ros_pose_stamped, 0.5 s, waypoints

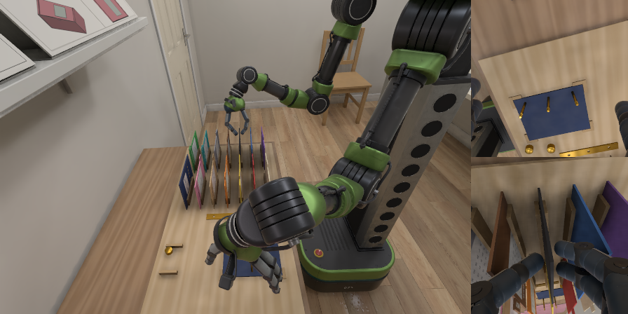R 526 -67 911, -11 53 -84, -99 -5 10, 11, tips 0 -15 145, 12 13 147, -12 13 147. L 526 558 963, 0 -2 -100, 94 -35 0, 126, tips 0 75 145, 12 -74 147, -12 -74 147. Base. Camera 505 800 1452, 4 -79 -62, -100 0 -7
right_pose: {position: {x: 0.5263, y: -0.0667, z: 0.9115}, orientation: {x: -0.685, y: 0.673, z: 0.233, w: 0.156}}
right_gripper: {position: 0.0108}
right_thumb: {thumb_x: 0.0000, thumb_y: -0.0145, thumb_z: 0.1454}
right_index: {index_x: 0.0115, index_y: 0.0134, index_z: 0.1466}
right_middle: {middle_x: -0.0115, middle_y: 0.0134, middle_z: 0.1466}
left_pose: {position: {x: 0.5265, y: 0.5577, z: 0.9635}, orientation: {x: 0.821, y: 0.571, z: -0.007, w: 0.007}}
left_gripper: {position: 0.1261}
left_thumb: {thumb_x: 0.0000, thumb_y: 0.0752, thumb_z: 0.1454}
left_index: {index_x: 0.0115, index_y: -0.0741, index_z: 0.1465}
left_middle: {middle_x: -0.0115, middle_y: -0.0741, middle_z: 0.1465}
base: {forward: 0.0000, left: 0.0000, turn_left: 0.000}

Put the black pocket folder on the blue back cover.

right_pose: {position: {x: 0.5262, y: -0.0665, z: 0.9072}, orientation: {x: -0.685, y: 0.673, z: 0.232, w: 0.157}}
right_gripper: {position: 0.0016}
right_thumb: {thumb_x: 0.0000, thumb_y: -0.0095, thumb_z: 0.1454}
right_index: {index_x: 0.0115, index_y: 0.0084, index_z: 0.1466}
right_middle: {middle_x: -0.0115, middle_y: 0.0084, middle_z: 0.1466}
left_pose: {position: {x: 0.5266, y: 0.5576, z: 0.9634}, orientation: {x: 0.821, y: 0.571, z: -0.007, w: 0.007}}
base: {forward: 0.0000, left: -0.0001, turn_left: 0.000}
